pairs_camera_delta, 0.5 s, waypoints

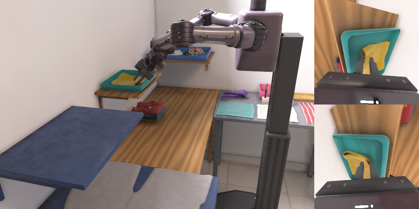R -68 -192 1632, -65 70 29, 74 67 4, 16. L -112 -138 1509, -53 55 65, -74 -67 -4, 16. Base. Camera 1624, -3 -92 -39

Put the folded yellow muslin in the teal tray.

R: position x=+18 y=-66 z=-35 rotation rx=-1.4 ry=+1.8 rz=-4.0 | L: position x=+18 y=-66 z=-34 rotation rx=-1.2 ry=+1.7 rz=-4.5 | base forward=+0 left=+0 turn_left=+0.0
